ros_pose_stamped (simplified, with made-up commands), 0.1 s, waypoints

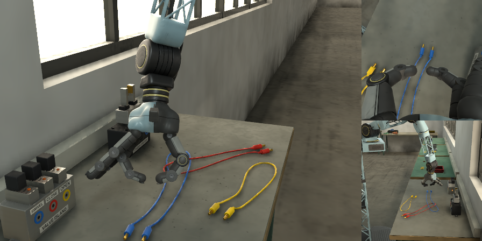R 571 -224 97, 5 46 -89, 100 -1 5, 20, tips 0 -23 158, 30 125 157, 0 21 160, -30 124 157. Camera 499 535 514, 1 -94 -34, -100 -1 0
pose: {position: {x: 0.5712, y: -0.2242, z: 0.0972}, orientation: {x: -0.687, y: -0.687, z: -0.184, w: 0.149}}
gripper: {position: 0.0201}
thumb: {thumb_x: 0.0000, thumb_y: -0.0229, thumb_z: 0.1577}
index: {index_x: 0.0303, index_y: 0.1245, index_z: 0.1572}
middle: {middle_x: 0.0000, middle_y: 0.0205, middle_z: 0.1598}
ring: {ring_x: -0.0303, ring_y: 0.1245, ring_z: 0.1572}

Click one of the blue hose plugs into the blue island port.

pose: {position: {x: 0.5837, y: -0.2103, z: 0.0824}, orientation: {x: -0.748, y: -0.623, z: -0.196, w: 0.116}}
gripper: {position: 0.0205}
thumb: {thumb_x: 0.0000, thumb_y: -0.0225, thumb_z: 0.1575}
index: {index_x: 0.0303, index_y: 0.1256, index_z: 0.1568}
middle: {middle_x: 0.0000, middle_y: 0.0198, middle_z: 0.1600}
ring: {ring_x: -0.0303, ring_y: 0.1256, ring_z: 0.1568}
